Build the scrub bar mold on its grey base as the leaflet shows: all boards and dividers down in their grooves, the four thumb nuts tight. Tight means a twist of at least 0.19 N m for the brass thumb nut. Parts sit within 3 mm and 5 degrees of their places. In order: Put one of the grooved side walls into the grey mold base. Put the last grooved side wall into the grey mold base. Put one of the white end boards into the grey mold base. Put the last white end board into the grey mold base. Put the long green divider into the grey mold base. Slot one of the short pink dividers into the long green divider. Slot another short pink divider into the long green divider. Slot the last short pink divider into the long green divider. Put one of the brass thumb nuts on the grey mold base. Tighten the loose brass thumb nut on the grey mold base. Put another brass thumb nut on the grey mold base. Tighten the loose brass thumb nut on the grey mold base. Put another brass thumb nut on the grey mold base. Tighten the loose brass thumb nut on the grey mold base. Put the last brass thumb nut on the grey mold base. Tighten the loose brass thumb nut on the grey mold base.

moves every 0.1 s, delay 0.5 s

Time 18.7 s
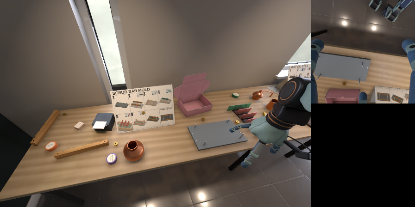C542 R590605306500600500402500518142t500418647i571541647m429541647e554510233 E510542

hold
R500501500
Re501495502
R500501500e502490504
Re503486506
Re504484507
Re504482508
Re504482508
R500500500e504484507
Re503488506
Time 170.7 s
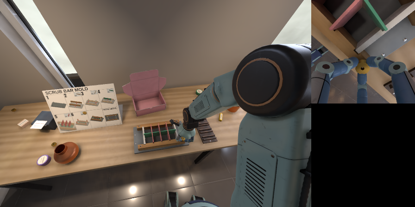C550 R542669324500600500592500538019t500482646i514507646m483507646e549528285 E508550

R501499500501547500500t500498500i501500500m499500500
R500499500500508500500t500496501i503501500m498501500
R500500500500467500500t500494501i504503500m496501500
R500500500500450500500t500490500i511507499m492506499
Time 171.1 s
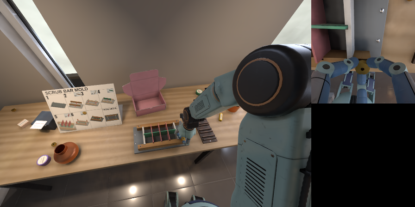C550 R542669324500600500591500458019t500483646i513508646m482507647e549528285 E508550

R500500500500447500500i509506500m494506500
R500500500500446500500m497504500
R500500500500446500500m500502500
R500500500500447500500i501500500
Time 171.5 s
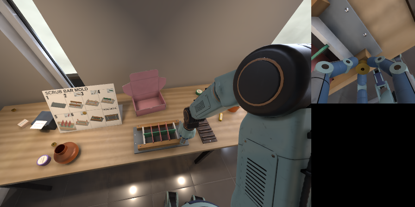C550 R542669324500600500557500418023t500481646i515509647m480509647e549528285 E508550

R500500500500446500500
R500500500500447500500
R500500500500446500500
R500500500500446500500
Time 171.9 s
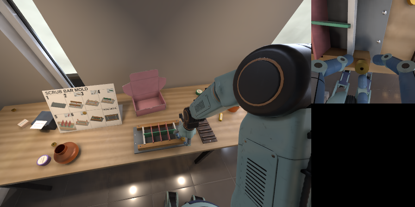C550 R542669324500600500599500484042t500471646i524515646m474514647e549528285 E508550

R500500500500447500500
R500500500499447500500
R500500500499446500500
R500500500500447500500
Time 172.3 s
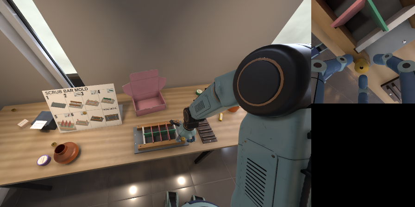C550 R542669324500600500579500561043t500471646i525515646m474515647e549528285 E508550

R500500500500445500500
R500500500500445500500
R500500500500446500500
R500500500500447500500
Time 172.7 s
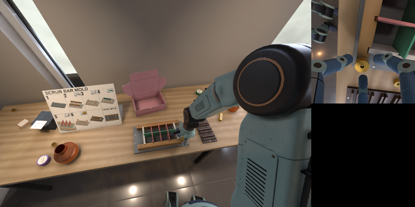C550 R542669324500600500509500600043t500471646i525515646m474515647e549528285 E508550

R500500500500446500500
R500500500500447500500
R500500500500447500500
R500500500500446500500
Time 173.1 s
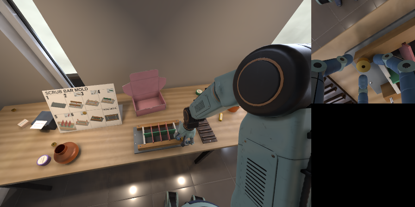C550 R542669324500600500433500574043t500471646i525515646m474515647e549528285 E508550

R500500500500447500500
R500500500500446500500
R500500500500446500500t500505500i495497500m505497500
R500500500500445500500t500511500i490494500m510494500
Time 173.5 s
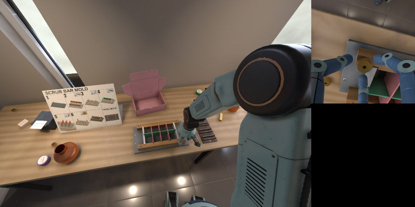C550 R542669324500600500400500502043t500471646i525515646m474515647e549528285 E508550

R500500500500450500500t500511500i490494500m510494500
R500500500500470500500t500511500i490494500m510494500
R500500500500490500500t500502499i497498498m504498498
R500500500500498500500t500503498i494496496m508497496
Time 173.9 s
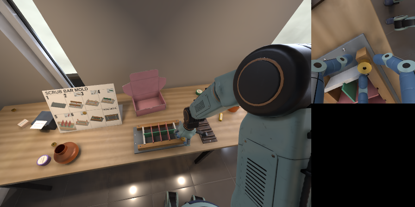C550 R542669324500600500430500428043t500471646i525515646m474515647e549528285 E508550

Rt500505496i491495494m511496493
R500500500500504500500i492495495m510496495
R500499500500523500500t500504498i493496496m509497496
R500499500500543500500
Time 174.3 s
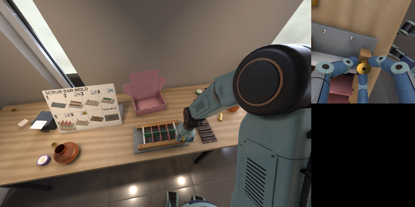C550 R542669324500600500491500400022t500482647i516509647m482509648e549528285 E508550

R501499500500552500500i491497496m508495496
R500499500500553500500t500505497i489497495m509493495
R500499500500553499500t500506497i488497494m510492494
R500499501500554499500i487497494m510491494
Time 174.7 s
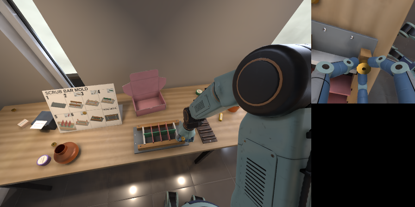C550 R542669324500600500490500400020t500483645i516509646m483509646e549528285 E508550

R500499501500554500500
R500499501500554500500i486498494
R500499502500554500500
R500499502501553500500
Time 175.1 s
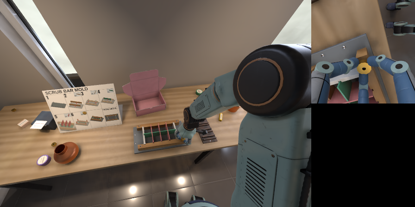C550 R542669324500600500426499432020t500483645i517507646m484510646e549528285 E508550

R500499502501554500500
R500499502500554500500
R500499502500555500500
R500499503501554500500
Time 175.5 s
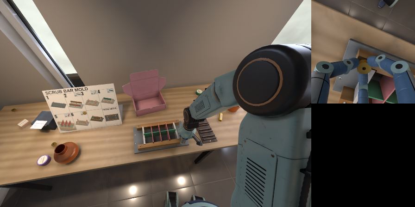C550 R542669323500600499400500508020t500483645i517507645m484509646e549528285 E508550

R501499503501554500500
R501499502500553500500t500508497i486500495m509493495
R501500502500554500500
R501500502500554500500
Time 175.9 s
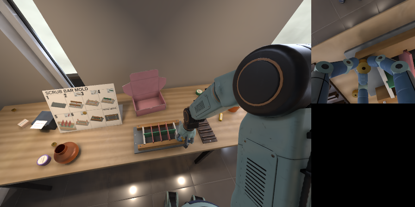C550 R542669323500600500438500579020t500483645i517507645m484509646e549528285 E508550

R502499502501553500500
R502499501501555499500
R501500501500555499500
R501500501500554500500
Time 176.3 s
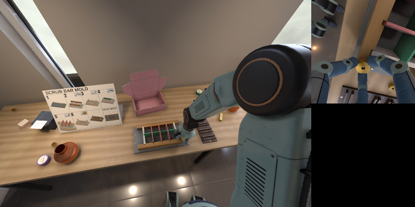C550 R542669323500600500516500599020t500482645i516507645m484508646e549528285 E508550

R502500500500554500500
R501500500500553500500t500509496i490499496
R501500500500554500500
R501500500500554499500t500506497i493498497m509496496
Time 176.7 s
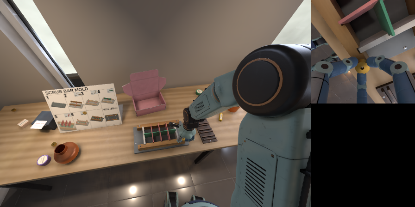C550 R542669324500600500583500555020t500481646i515507645m483507646e549528285 E508550

R501500500500553499500t500502499i498499499m503498499
R501500500500547500500t500498500i501500500m499500500
R500500500500509500500t500496501i503501500m498501500
R500500500500468500500t500494501i504503500m496501500
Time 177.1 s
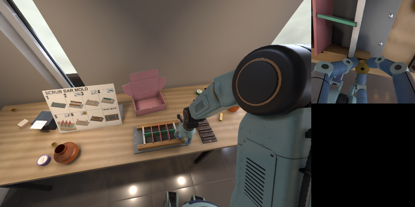C550 R542669324500600500597500477020t500482646i514508645m482507646e549528286 E508550

R500500500500449500500t500491501i509506501m493505500
R500500500500447500500m495506500
R500500500500447500500i506504501
R500500500500447500500t500498500
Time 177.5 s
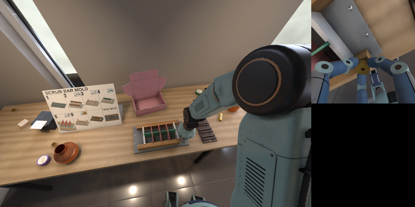C550 R542669324500600500553500415022t500481645i515508645m481508647e549528286 E508550

R500500500500446500500m500501500
R500500500500445501500i501500500
R500500500500446501500
R500500500500447500500
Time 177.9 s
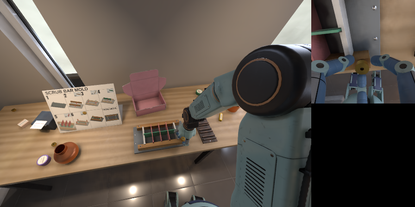C550 R542669324500600500593500463038t500473647i522513646m475512647e549528286 E508550

R500500500500446500500
R500500500500446500500
R500500500500446500500
R500500500499447500500
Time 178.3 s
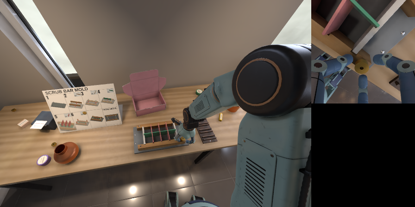C550 R542669324500600500590500543042t500471647i525515647m474514647e549528285 E508550

R500500500499447500500
R500500500500447500500
R500500500500446500500
R500500500500447500500
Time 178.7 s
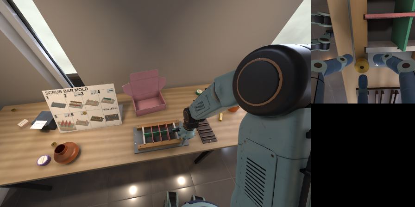C550 R542669324500600501530499595043t500471647i525515647m474515647e549528285 E508550

R500500500500446500500
R500500500500446500500
R500500500500446500500
R500500500500446500500
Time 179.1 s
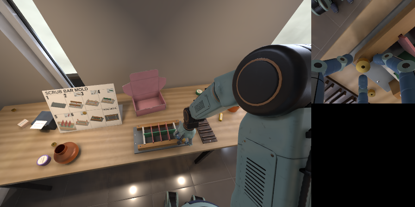C550 R542669324500600500450500587043t500471647i525515647m474515647e549528285 E508550

R500500500500446500500
R500500500500446500500
R500500500500447500500
R500500500500447500500t500506500i495497500m505497500
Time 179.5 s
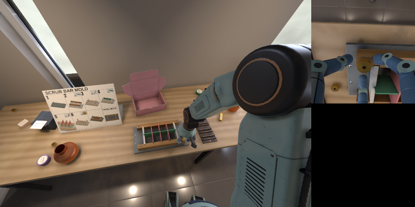C550 R542669324500600500403500523043t500471647i525515647m474515647e549528285 E508550

R500500500500446500500t500512500i490494500m510494500
R500500500500450500500t500512500i490494500m510494500
R500500500500470500500t500510500i490494500m510494500
R500500500500489500500t500502499i496498498m505498498
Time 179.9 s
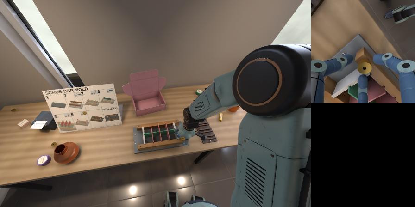C550 R542669324500600500417500444043t500471647i525515647m474515647e549528285 E508550

Rt500505497i492496495m509496495
Rt500506496i491494494m511496494
R500500500500504500500m511496494
R500499500500523500500
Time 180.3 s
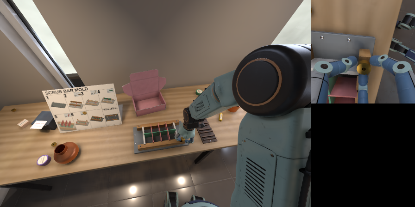C550 R542670324500600500482500402024t500481647i518510647m482510647e549528285 E508550

R500499500500543500500i493496496m510497496
R500499500500552500500i491497495m509495495
R500499500500554500500t500506497i488497495m509492495
R500499500500554500500t500507496i486497494m510491494
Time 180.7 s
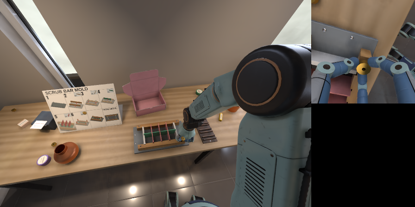C550 R542670324500600500492500400020t500483646i515509646m482508647e549528286 E508550

R500499501500554500500m511491494
R500499501500554500500
R500499501500553500500t500508497i485498494m510491494
R500499502500555499500
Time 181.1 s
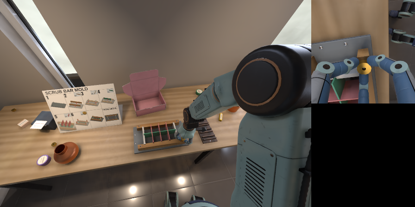C550 R542670324500600500442500419020t500483646i517507646m484511646e549528286 E508550

R500499502500554499500
R500499502501554500500
R500499502501553500500
R500499503501553500500
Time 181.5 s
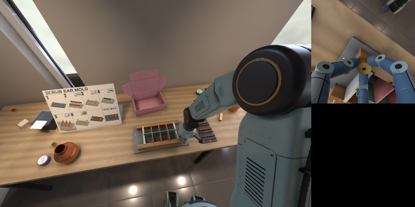C550 R542670323500600500401500487019t500483645i517507646m484510646e549529286 E508550

R500499503500554500500
R501499503500554500500i484499493m509491494
R501500503501554500500
R501499502501553500500
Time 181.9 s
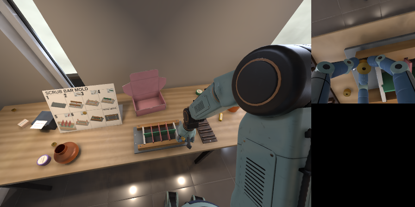C550 R542670323500600500424500565019t500483646i517507646m484509646e549528286 E508550

R502499502501554500500
R502500502500554500500t500510495i486499494
R502499502500554500500
R502499501500553499500
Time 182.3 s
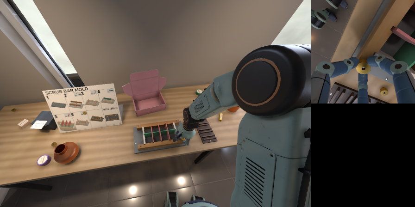C550 R542670323500600499496501600020t500482646i516507646m484508646e549529286 E508550

R502499501501553499500i488499495m511495495
R502500500501555499500
R501500500500554500500
R501499500500554500500
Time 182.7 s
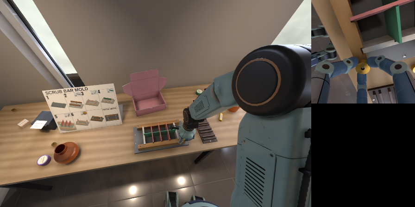C550 R542670324500600500570500571020t500482646i515507645m483507646e549529286 E508550

R501499500500554500500t500507497i492498497m510495496
R501500500500554500500t500502499i498499499m504498499
R501500500500547499500t500498500i501500500m499500500
R500500500500507499500t500496500i503501499m498501499
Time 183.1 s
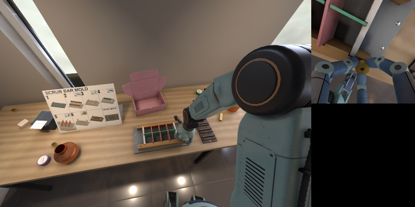C550 R542670324500600500600500498020t500482646i514508645m482507646e549529286 E508550

R500500500500468500500t500495500i504503500m496502499
R500500500500450500500t500491501i510506501m492506500
R500500500500446500500m494506500
R500500500500447500500m497504501
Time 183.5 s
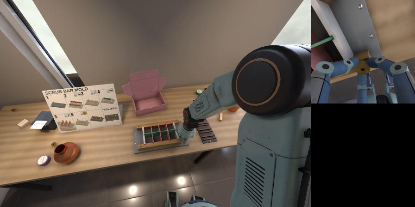C550 R542670324500600500566500424020t500482646i514508646m482508647e549529286 E508550

R500500500500446500500t500498500
R500500500500446500500
R500500500499446500500t500499500
R500500500499446500500
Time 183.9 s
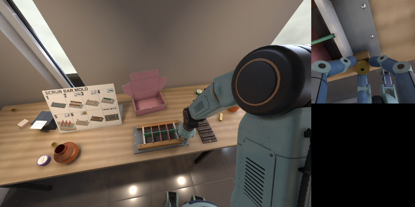C550 R542670324500600500584500445032t500476646i519511646m477510646e548529286 E508550

R500500500500445501500
R500500500500445501500
R500500500500447500500
R500500500500446500500
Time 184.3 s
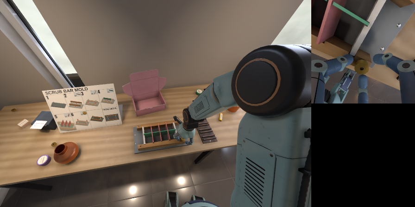C550 R542670324501600501597499524043t500471647i525514647m474514647e548529286 E508550

R500500500499447500500
R500500500499446500500
R500500500500446500500
R500500500500445500500
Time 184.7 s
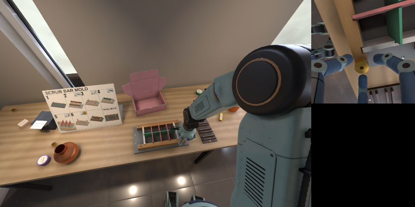C550 R542670324500600501549500587043t500471647i526515647m474514647e549529286 E508550

R500500500500446500500
R500500500500446500500
R500500500500446500500
R500500500500446500500
